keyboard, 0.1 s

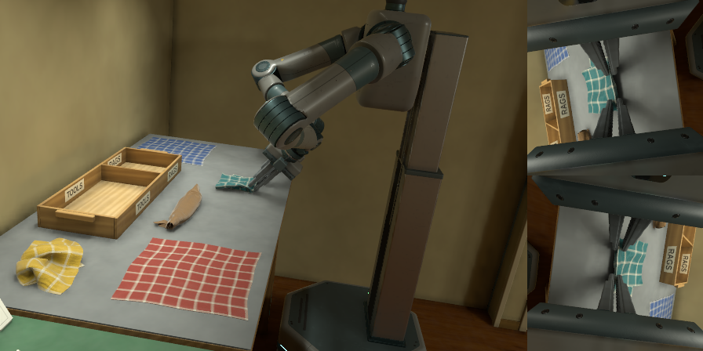R 40 579 1598, -62 78 -9, -78 -62 11, 6. L 29 580 1517, -57 78 26, 78 61 -11, 10. Base. Camera 604, 3 34 94, 99 -10 0

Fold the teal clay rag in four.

R> d1 r1 z10 L> d1 r1 s1 z6
